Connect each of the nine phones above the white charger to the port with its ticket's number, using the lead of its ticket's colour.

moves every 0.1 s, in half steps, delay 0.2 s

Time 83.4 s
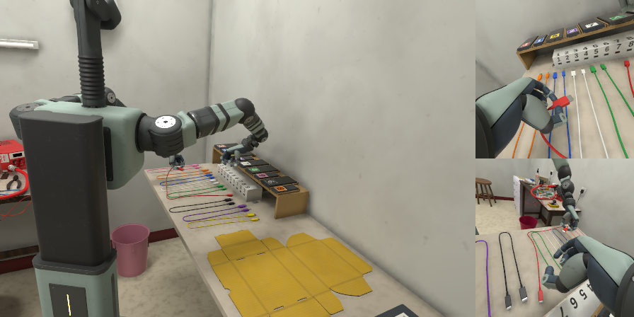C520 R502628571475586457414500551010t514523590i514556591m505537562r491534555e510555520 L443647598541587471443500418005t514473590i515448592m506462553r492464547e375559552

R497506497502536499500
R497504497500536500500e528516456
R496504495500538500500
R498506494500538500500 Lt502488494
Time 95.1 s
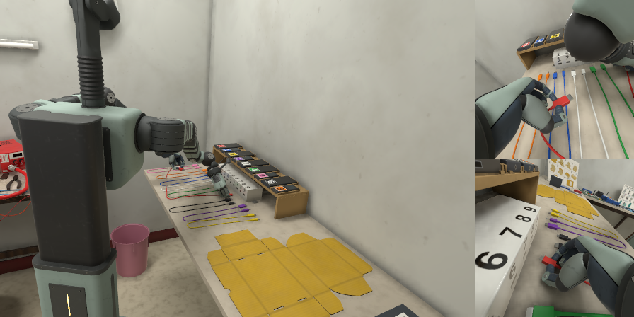C520 R504666573550587507513500401003t515527590i516548592m505536562r491534555e457585547 L443647598541587471443500418005t515473590i515449592m506462553r492464547e375559552

Rt501513494i503488493m500500497r500500498
Rr500500498
Rm500500497r500500498
hold
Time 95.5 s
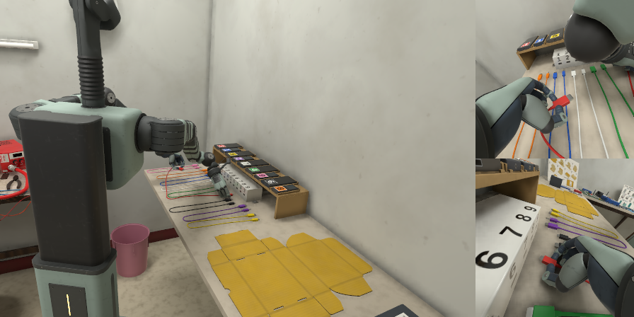C520 R504666573550586506513500401002t515527590i516548591m505537559r491534553e457585547 L443647598541587471443500418005t515473590i515449592m506462553r492464547e375559552

Rm500500497r500500498
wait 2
Rm500501498r500501498
hold
R493488494 L495490498
R488470491r500501498 L490478495
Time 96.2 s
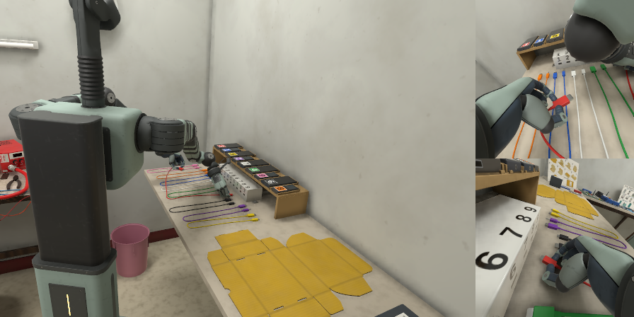C520 R504666573550587506513500401002t515527590i515547592m505537554r491535549e457585547 L443647598541587471443500418005t515473590i515449592m506462553r492464547e375559552

R486446490500498500500t500510496i502490494 L483464494e478472504
R483432487500494500500t500506498i501493497m500500499 L478454493e471464502
R481430488500484500500t500505498i501494497 L476446492500492500500
R481438488500472500500 L474444493500482500500
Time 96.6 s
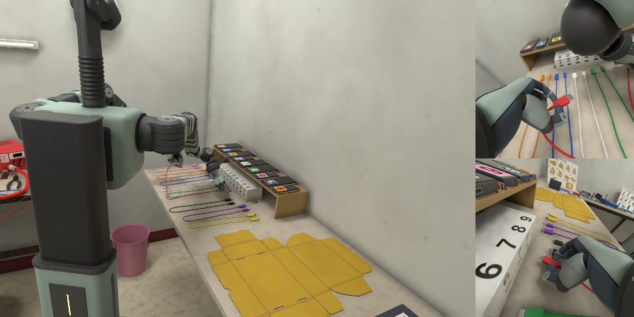C520 R502658572549587507514500401003t515527590i515548592m505538553r491536547e457577549 L441641598541587471443500418005t515473590i515449592m506462553r492464547e373555552

R483444489500464500500t501506497i502493496 L474442493500476500500
R483446494500464500500 L473442491500474500500
R482446496500464500500t501505498 L471444489500474500500
R480446497498464501500i500494496 L469446490500472500500
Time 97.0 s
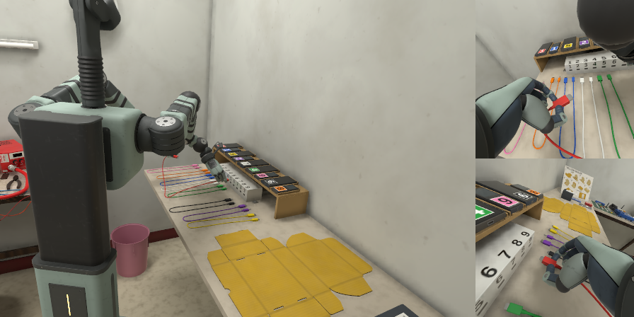C520 R498645570547587518536500407003t515527590i516547592m505538552r491536547e459556547 L436629597545586478456500410005t515473590i515449592m506462553r492464547e369541549

R480446497498464501500 L464448490500472500500
R480448499500464500500 L460452489501472502500
R480448499500464500500 L455458489501472502500
R479448501500464500500 L451462488500474500500
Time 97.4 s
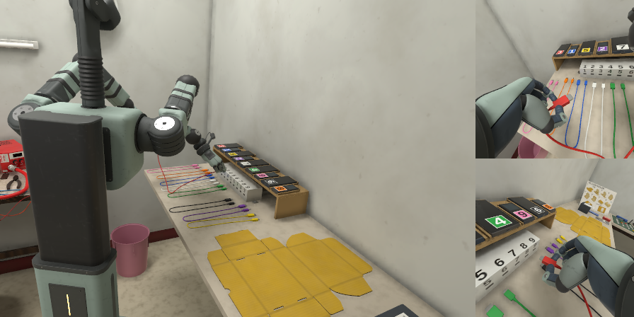C520 R494633571540587530560500420003t515527590i515547592m505538552r491536547e458541543 L429618595549586488476500403005t515473590i515449592m506462553r492464547e366527541

R479448501500464500500 L448466487500474500500
R477448502500464500500 L446472486500472500500
R477450502500464500500 L443476485500472500500
R477450502500464500500 L441480485500472500500
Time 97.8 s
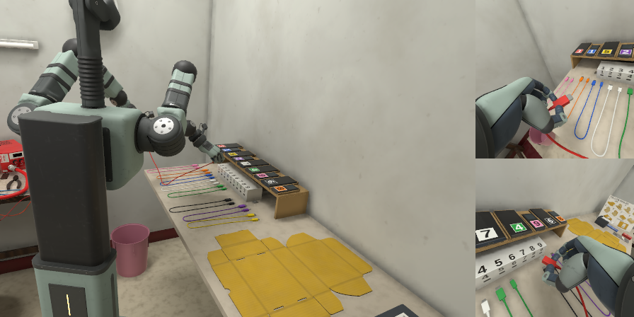C520 R490623572532587538578500437003t515526590i515547592m505538552r491536547e456528536 L420611594550587497494500400005t516473590i515449592m506462553r492464547e363517533

R473452501500462500500 L441484485500472500500
R467456503501462502500 L441484483499472503500
R465460502501464502500 L441484485501472502500
R460462502500464500500 L441484485500474500500
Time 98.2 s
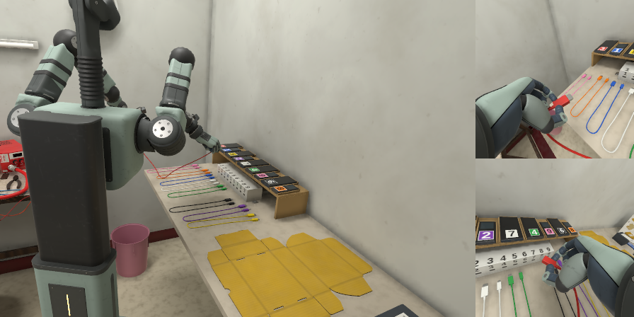C520 R484611573518587546594499465003t515526590i515547592m505538552r491536547e455517527 L405606591550586509518500402005t516473590i515449592m506462553r492464547e360511526

R458466502500464500500 L441484485500474500500
R453472505500464500500 L441486485500472500500
R452476503500464500500 L441486485500472500500
R449480501501464502500 L441484485501472502500
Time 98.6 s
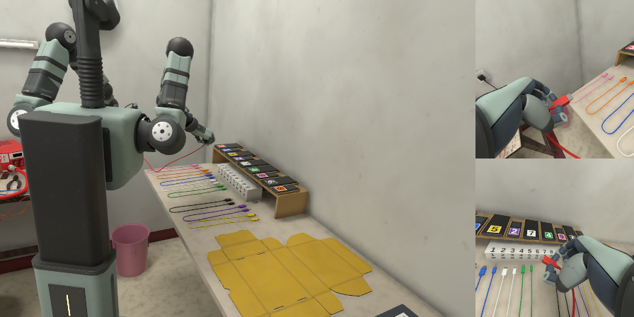C520 R476604574506587549599500488003t515526590i515547592m505538552r491536547e455510518 L394603588547586517535500406005t516473590i515449592m506462553r492464547e358506520

R449484501501464502500 L441484485501472502500
R449486501500462500500 L443484485500472500500
R448488502500462500500 L448486485500476500500
R448488502500464500500 L453488487500478500500
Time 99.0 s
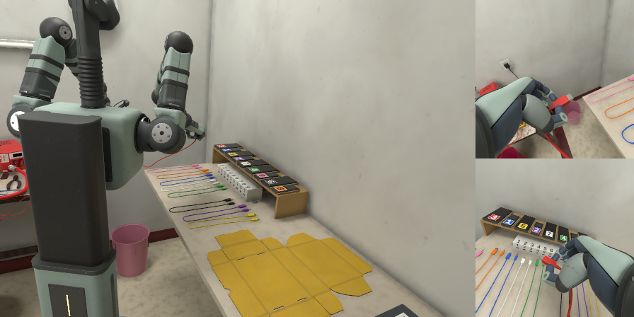C520 R463600575490587549598500520003t515526590i515547592m505538552r491536547e455505511 L379599585541586528557500418005t516473590i515449592m506462553r492464547e358503513

R452488503501468502500 L462490490500482500500
R460488502501472502500 L471492491501486502500
R475492501500482500500 L483494494501490502500
R491496499500492500500
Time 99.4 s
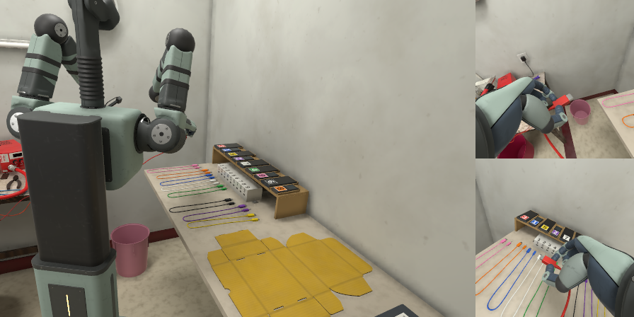C520 R451597575478587545590500544003t515526590i515547592m505538552r491536547e457503507 L370597583537586534569500427005t516473590i515449592m506462553r492464547e357501508

hold
hold
hold
hold
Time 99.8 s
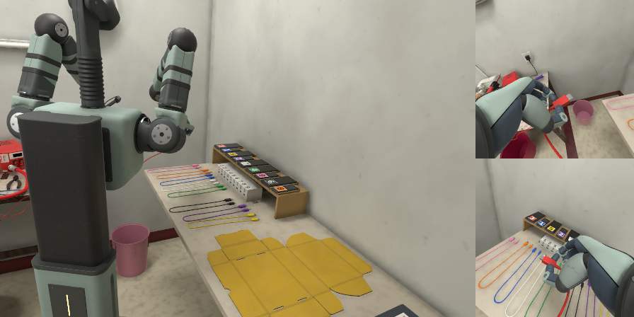C520 R449597576475587543587500550003t515526590i515547592m505538552r491536547e459503506 L368597583535586536571500429005t516473590i515449592m506462553r492464547e358501507

R501500497
R502502499
hold
hold
hold
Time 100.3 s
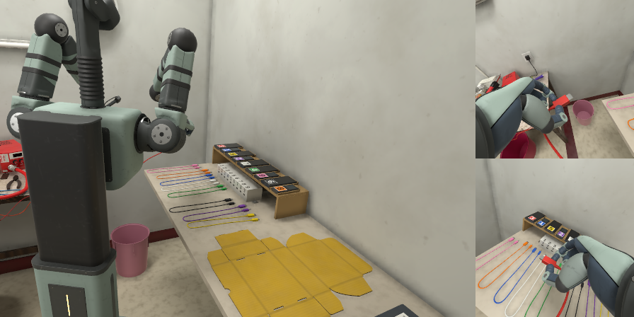C520 R449597576475587543587500550003t515526590i515547592m505538552r491536547e459503506 L368597583535587536571500429005t516473590i515449592m506462553r492464547e358501507

R499498496
B500499497
B499497489
B497495480
B495493470
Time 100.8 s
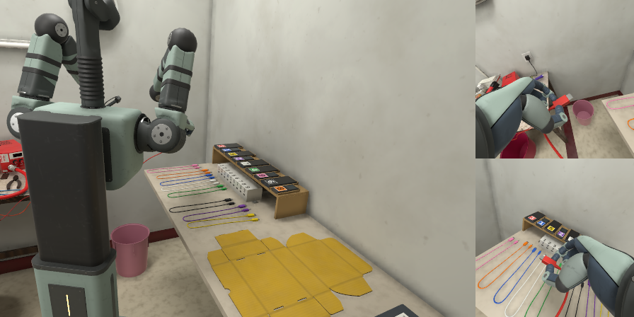C520 R450597576475587543587500549003t515526590i515547592m505538552r491536547e459503506 L369597583535586536571500429005t516473590i515449592m506462553r492464547e358501507

B494490461
B493488453
B492486445
B491484438
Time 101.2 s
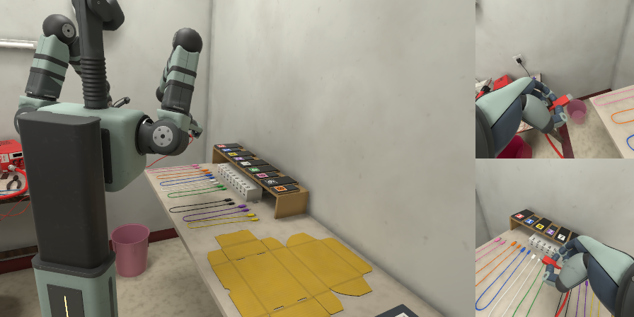C520 R462597569479587545591500542003t515526590i515547592m505538552r491536547e465503498 L382597583538586532564500423005t516473590i515449592m506462553r492464547e365501508

B491483433
Rt499506497i501495497 B490482429
B489482425
B488481422
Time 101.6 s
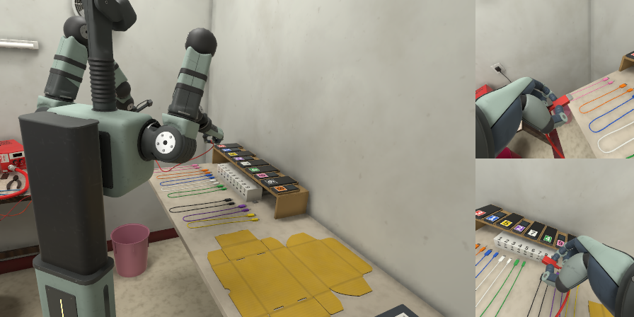C520 R484597553487587548596500527003t515526590i515547592m505538552r491536547e477503481 L407597580543586526551500414005t516473590i515449592m506462553r492464547e381501509

B488480420
B488480420
B488481422
B488481424
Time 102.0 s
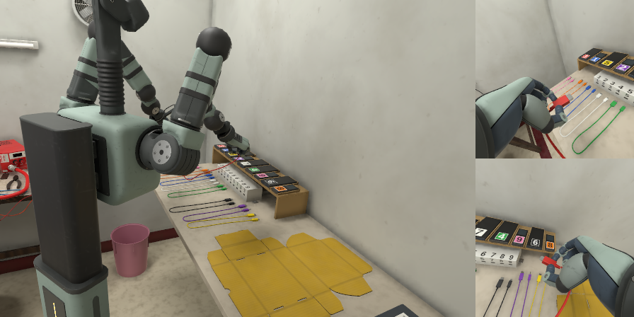C520 R513597521500587550600500501003t514527590i515547592m505538552r491536547e487503455 L446597567548587514527500404005t516473590i515449592m506462553r492464547e400501506

B489482428
B490483432
B491484438
B492486444
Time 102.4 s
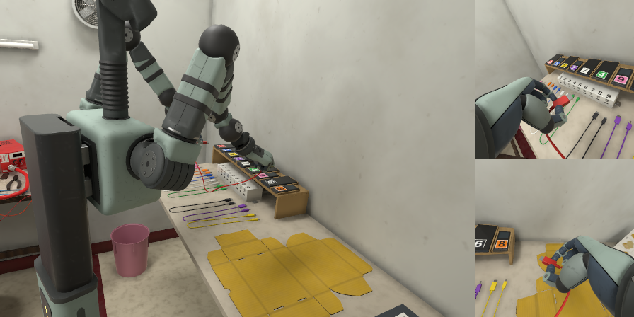C520 R530597490510587549598500480003t514527590i515547592m505538552r491536547e491503429 L474597549550587504506500400005t516473590i515449592m506462553r492464547e418501498

B493488452
B494490460
B496492469
B497495478
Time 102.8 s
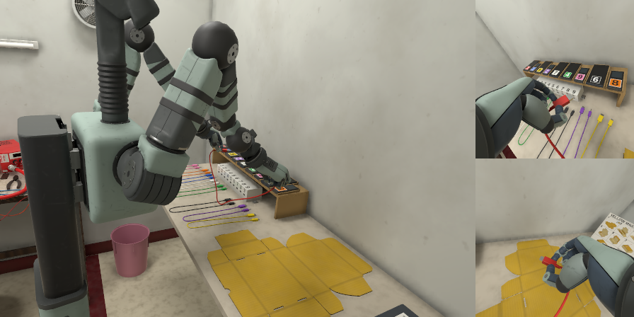C520 R539597460519587546593500462003t514527590i515547592m505538552r491536547e489503409 L495597529550587494488500401005t516473590i515449592m506462553r492464547e430501490

B498497487
hold
hold
hold
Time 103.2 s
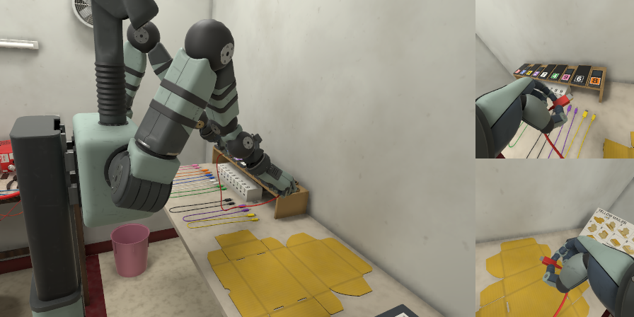C520 R541597446523587544589500454003t514527590i515547592m505538552r491536547e488503401 L503597518549587490479500402005t516473590i515449592m506462553r492464547e434501486

hold
hold
hold
hold
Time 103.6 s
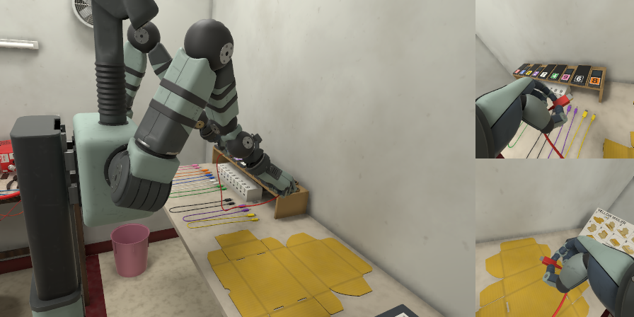C520 R541597446523587544589500454003t514527590i515547592m505538552r491536547e488503401 L503597518549587490479500402005t516473590i515449592m506462553r492464547e434501486

hold
Rt501506498i501494497
hold
B500498500
B500488499
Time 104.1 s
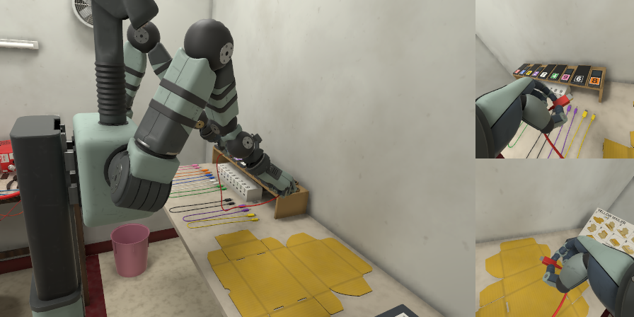C520 R541597446523587544589500454003t514527590i515547592m505538552r491536547e488503401 L503597518549587490479500402005t516473590i515449592m506462553r492464547e434501486

B499473497
B499460495
B499453494
B498452494
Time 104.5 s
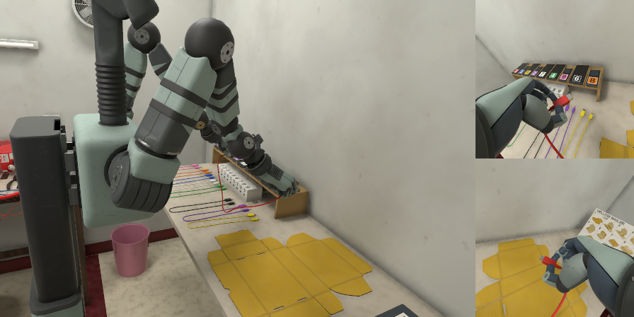C520 R542597443523587543589499454003t515527590i515547592m505538552r491536547e490503395 L505597515549586489479500402005t516473590i515449592m506462553r492464547e437501481

B498458494
B499469496
B500484498
hold
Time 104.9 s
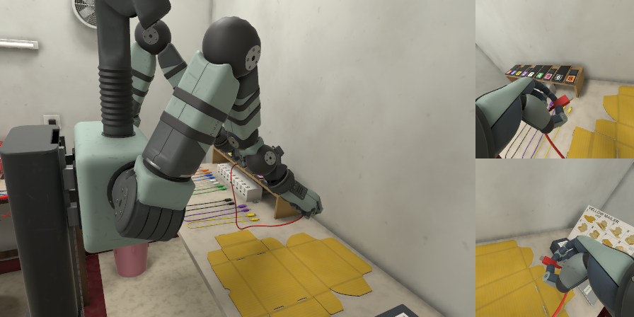C520 R553597419523586544588501452003t515527590i515547592m505538552r491536547e498503376 L517596491549587489477501403005t516473590i515449592m506462553r492464547e446501462

hold
hold
hold
hold
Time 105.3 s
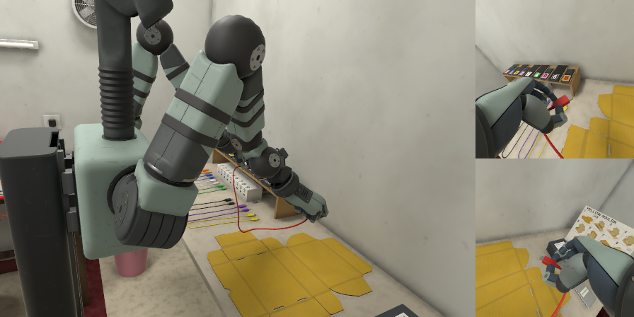C520 R554597417524587544588500452003t515527590i515547592m505538552r491536547e499503373 L518597490549586488477500403005t516473590i515449592m506462553r492464547e448501459

hold
hold
hold
hold
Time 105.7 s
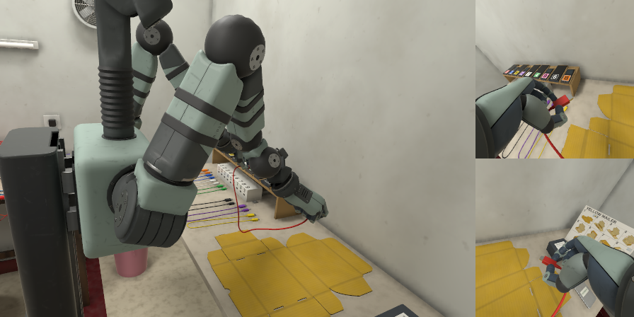C520 R554597416524587544588500452003t515527590i515547592m505538552r491536547e500503372 L518596489549587489476500403005t516473590i515449592m506462553r492464547e448501459

hold
hold
hold
hold
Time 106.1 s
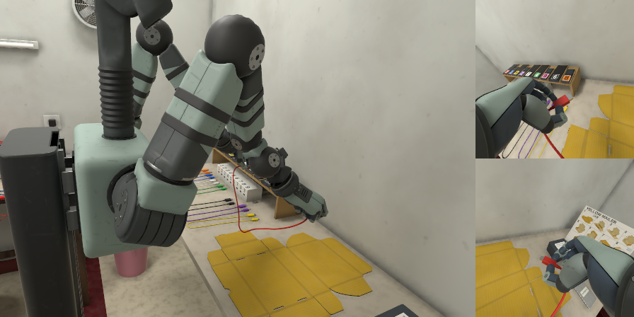C520 R554597416524587544588500452003t515527590i515547592m505538552r491536547e500503372 L518597489549587488476500403005t516473590i515449592m506462553r492464547e448501459

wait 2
R498500500 L498500500
R498510500 L500514500
R498522500 L504532503
R502536500 L507550507500494500500e559528510
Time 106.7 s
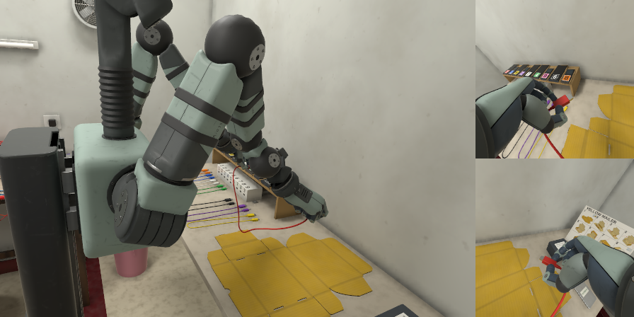C520 R554597416524587544588500452003t515527590i515547592m505538552r491536547e500503372 L518597489549587488476500403005t516473590i515449592m506462553r492464547e448501459

R504546501500502500500 L508566510500486500500e578542518
R504558503500504500500 L512580511500478500500e594560521
R502568502500506500500 L514590513502472500500e600576518
R504574503500506500500 L517592518502468500500e595590523
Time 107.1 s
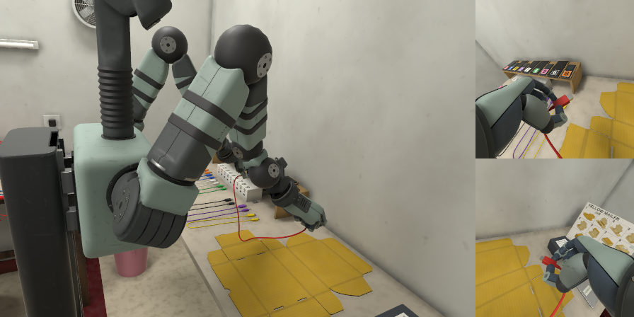C520 R555605416524587543587500451003t515527590i515547592m505538552r491536547e504507378 L520607491549587491481500402005t516473590i515449592m506462553r492464547e460506461

R505574503500506498500 L519590518500468500500e584596531
R507574505500508498500 L522588523500468500500e571600531
R511574508500508500500 L525588527502468500500e560600516
R513572509500506500500 L528586532502468500500e549602520
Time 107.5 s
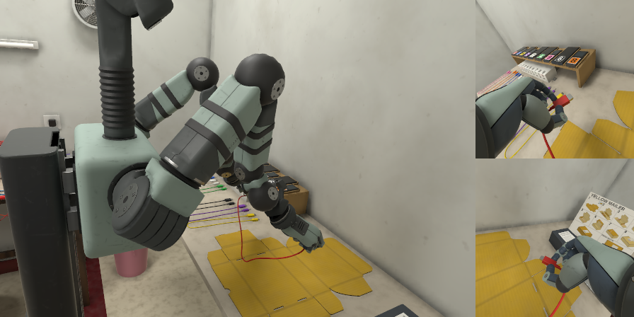C520 R556621417526587543585500447003t515527590i515547592m505538552r491536547e512518392 L524628495549587503504501400005t516473590i515449592m506462553r492464547e481525467

R515566507500506500500 L531582531500470500500e538602526
R513556507 L529574530500476500500e527592520
R511548508500504500500 L525566527502482500500e522586502
R507540505 L518556520
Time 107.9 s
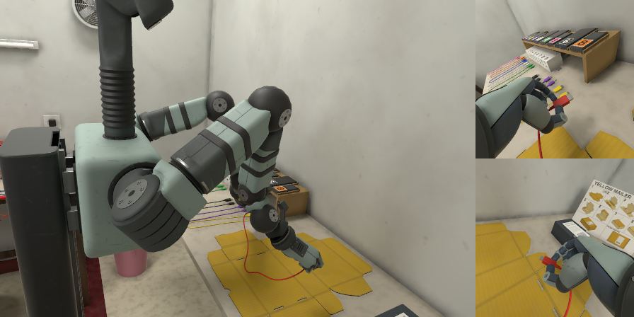C520 R559635419528587541583500443003t515527590i515547592m505538552r491536547e519532402 L530645501547587514525501403005t516473590i515449592m506462553r492464547e491547472

R505532503e520540504 L514546511500498500500
R504522503t502506498e522532494 L509532506
R504516503e518524491 L505522503
Re511516494 L502510500
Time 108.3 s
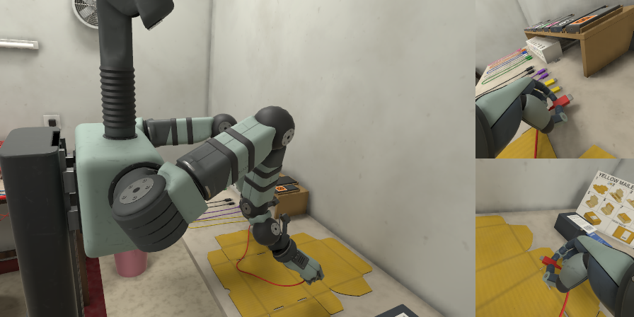C520 R562647421529587540581500441003t515527590i515547592m505538552r491536547e522542405 L535660507545587519536502407005t516473590i515449592m506462553r492464547e495562472

R498500500
hold
hold
hold
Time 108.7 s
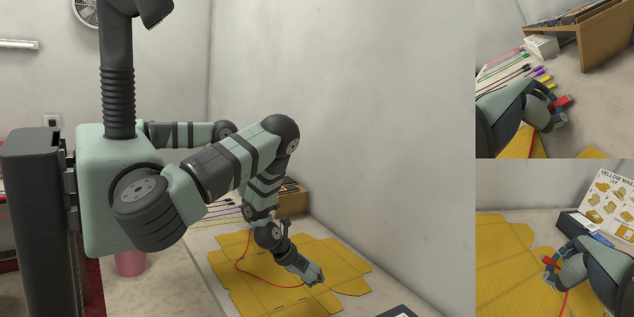C520 R563649421529587541581500441003t516527591i515547592m505538552r491536547e525545404 L536664508545587519536502407005t516473590i515449592m506462553r492464547e495565472

hold
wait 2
L498500500
L498502500
L498504500
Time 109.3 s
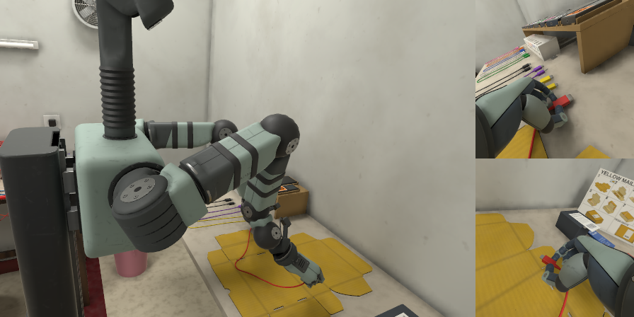C520 R563649421529587541581500441003t516527591i515547592m505538552r491536547e525545404 L536663508545587519536502407005t516473590i515449592m506462553r492464547e495565472

L498504500
L498504500
hold
L498502498
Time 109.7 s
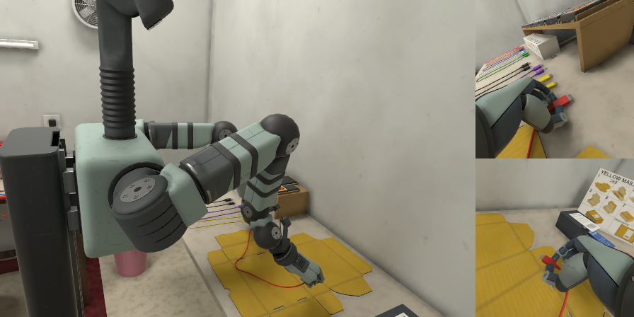C520 R563649421529587541581500441003t516527591i515547592m505538552r491536547e525545404 L536664508545587519536502407005t516473590i515449592m506462553r492464547e495566472

L498502498e498510510
L498498500e500502498
Le501500494
hold
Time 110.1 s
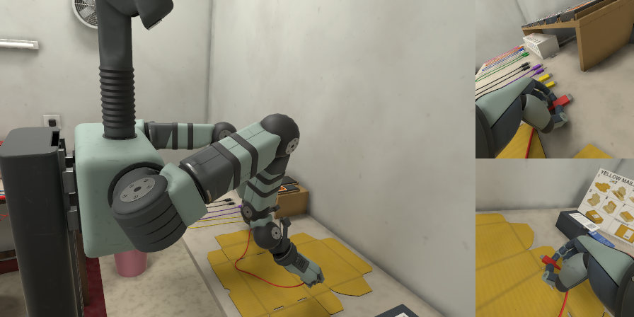C520 R563649421529587541581500441003t516527591i515547592m505538552r491536547e525545404 L536665508545587519536502407005t516473590i515449592m506462553r492464547e495567473

hold
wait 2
Lt499488494
Rt499506497 L498496500
Lt500491496i502510495
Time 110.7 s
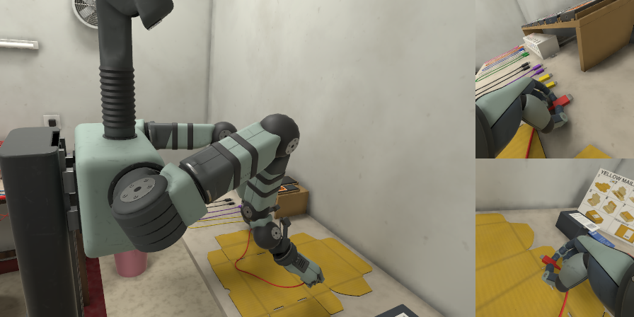C520 R563649421529587541581500441003t516527591i515547592m505538552r491536547e525545404 L536665508545587519536502407005t516473590i515449592m506462553r492464547e495566472

Lt501497499i501504499
Lt501500500i499500500
Lt501501500i500499500
Li500499500
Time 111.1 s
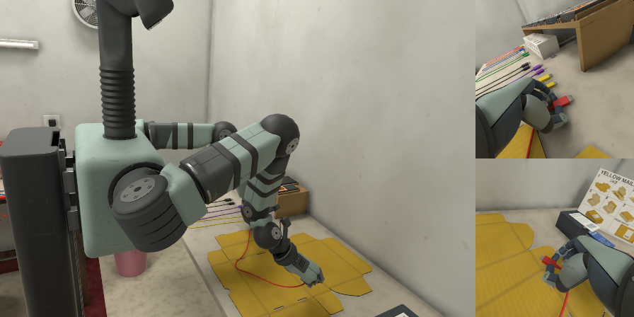C520 R563649421529587541581500441003t515527590i515547592m505538552r491536547e525545404 L536665508545587519536502407005t515473590i516449592m506462553r492464547e495566472

Lt500502500i500499500
Lt500504500i500497499
Lt500504500i500496499
Lt500502500i500497499m500501502r500501502
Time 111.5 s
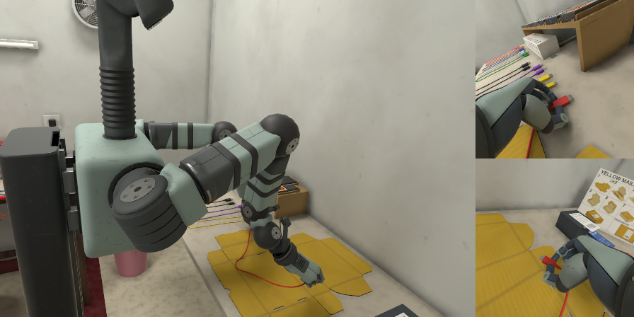C520 R563649421529587541581500441003t515527590i515547592m505538552r491536547e525545404 L536665508545587519536502407008t516475590i515447592m506462553r492464547e495566472

Lt499500500i499499500m500501505r500501504
L498496498t499500500r500501504
L498494498m500500505r500501505
L498490500m500500505r500501504
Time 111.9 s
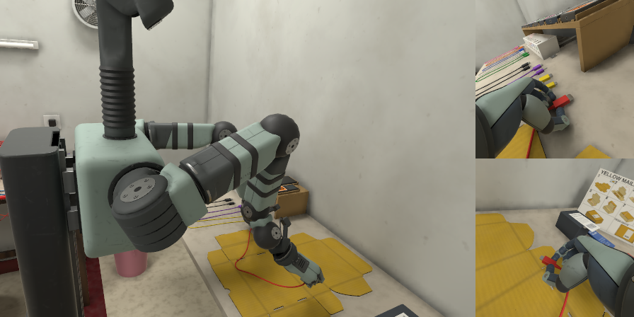C520 R563649421529587541581500441003t515527590i515547592m505538552r491536547e525545404 L536665508545587519536502407011t515477590i515444591m506463555r492465548e495566472

L496482499r500501504
L496472499
L498460500
L498456500
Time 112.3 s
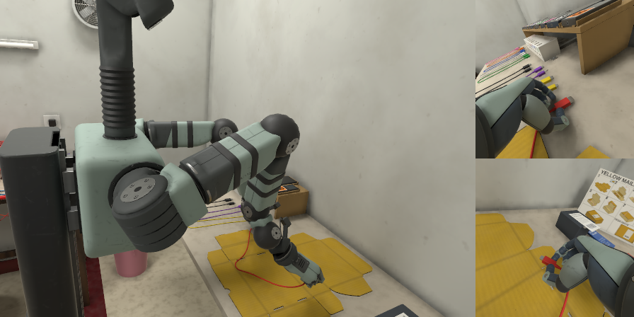C520 R563649421529587541581500441003t515527590i515547592m505538552r491536547e525545404 L536662508545587519536502407011t515477590i514444592m506463561r492466554e495564472

L498470500
Lm500500501
hold
hold
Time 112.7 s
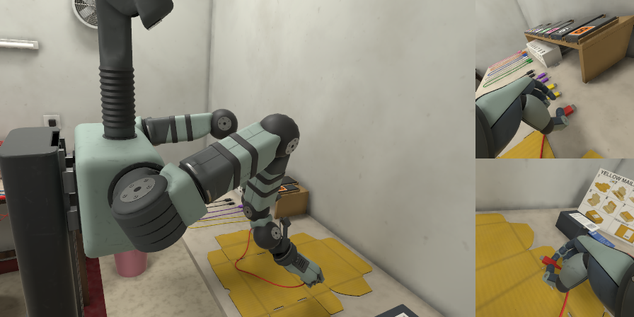C520 R563649421529587541581500441003t515527590i515547592m505538552r491536547e525545404 L536655508545587519536502407011t515477590i514444592m506463562r492466555e494557473

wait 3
R502502498500502500500 L494484499
R509504498500506500500 L490466498500502500500
R513506496500510500500 L487446495
R515508497500510500500 L482432496498504498500
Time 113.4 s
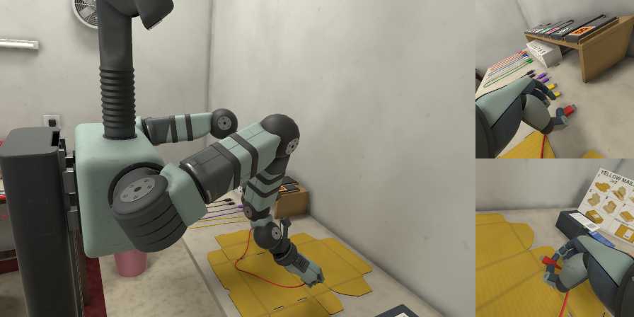C520 R563649421529587540581500441003t515527590i515547592m505538552r491536547e525545404 L536654508545587519536502407011t515477590i514444592m506463562r492466555e494556473

R519510496500510500500 L471420504498506498500
R519510496500512500500 L456416514
R517510497500512500500 L449420522500504500500
R515508499500510498500 L445426530500506498500
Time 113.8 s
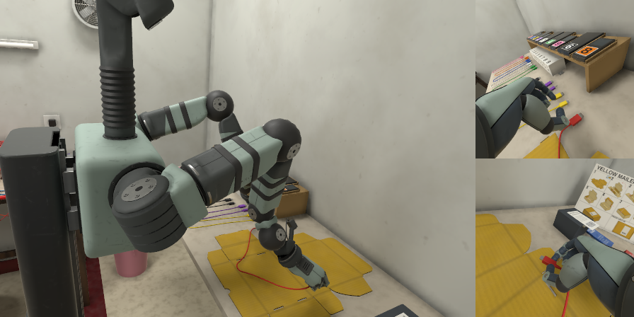C520 R567651421532587538576501435003t515527590i515547592m505538552r491536547e526547404 L532640508546587517533501406011t515477590i514444592m506463562r492466555e489542475

R511506498500508498500 L447436530500506498500
R509504498500506500500 L452446525498504500500
L462458519498502500500
R500500498 L473468515500502500500
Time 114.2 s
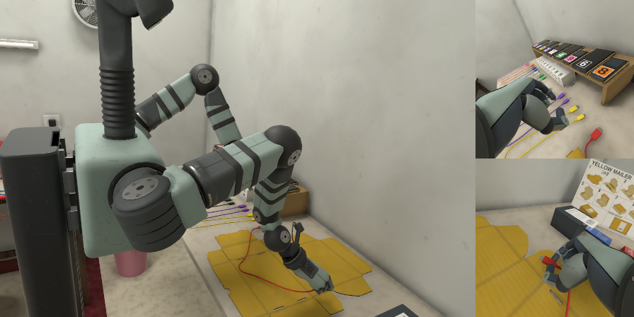C520 R570653420535587536571501430003t515527590i515547592m505538552r491536547e527551404 L522625513548586515530500405011t515477590i514444592m506463562r492466555e477525481

L484482507
L494494501
hold
hold
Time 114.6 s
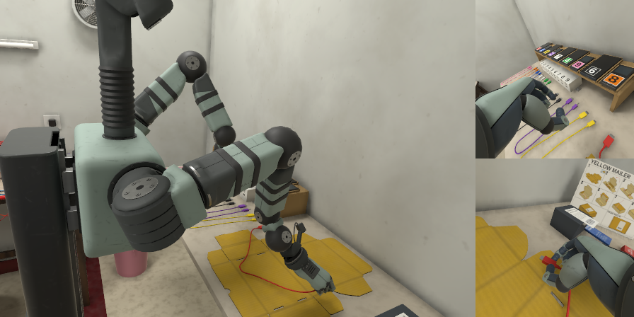C520 R572654420535587535570501428003t515527590i515547592m505538552r491536547e527551404 L515617517548587513528500404011t515477590i514444592m506463562r492466555e468519484

B500503500
B500511500
B500522500
B500533500
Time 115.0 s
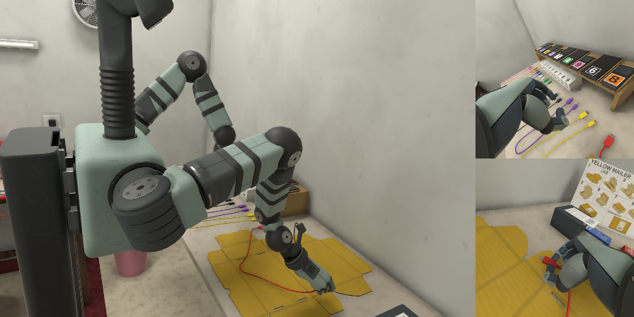C520 R572654420535587535570501428003t515527590i515547592m505538552r491536547e527551404 L515617517548587514528500404011t515477590i514444592m506463562r492466555e468519485

B500542500
B500550500
B500555500
B500558500
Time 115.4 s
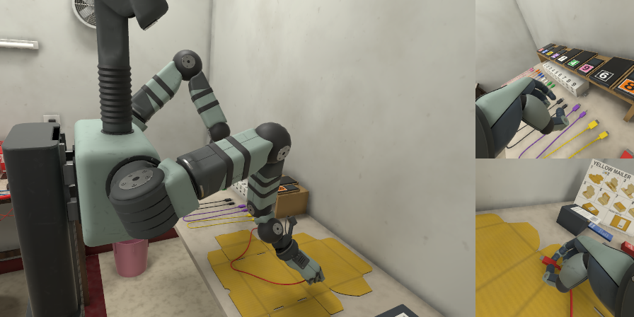C520 R566654432535587535570501428003t515527590i515547592m505538552r491536547e521551416 L509617529548587514528500404011t515477590i514444592m506463562r492466555e462519497

B500559500
B500557500
B500552500
B500546500
